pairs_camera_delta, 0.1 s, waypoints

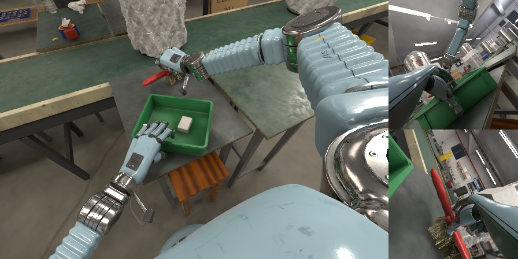R -103 -261 728, 9 9 99, -81 -57 13, 32, tips 17 66 127, 26 114 128, 7 114 127, -10 65 57, -22 62 50. L -88 48 531, 27 7 96, -30 95 2, 55, tips 16 -47 128, 25 -118 128, 7 -118 127, -11 -118 123, -28 -122 106. Camera 1298, 0 -58 -82

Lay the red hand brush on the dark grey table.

R: position x=+0 y=+8 z=+11 rotation rx=+0.2 ry=-0.5 rz=-0.6 grip=-15 thumb thumb_x=+1 thumb_y=+15 thumb_z=-3 index index_x=-2 index_y=-14 index_z=-3 middle middle_x=-1 middle_y=-14 middle_z=-4 ring ring_x=+0 ring_y=+0 ring_z=+0 little little_x=+1 little_y=+0 little_z=+0 | L: position x=-12 y=-15 z=-34 rotation rx=+0.7 ry=-0.3 rz=+0.2 grip=-12 thumb thumb_x=+0 thumb_y=-10 thumb_z=-1 index index_x=+0 index_y=+0 index_z=+0 middle middle_x=+0 middle_y=-1 middle_z=-1 ring ring_x=+0 ring_y=+1 ring_z=+0 little little_x=+0 little_y=+0 little_z=+0
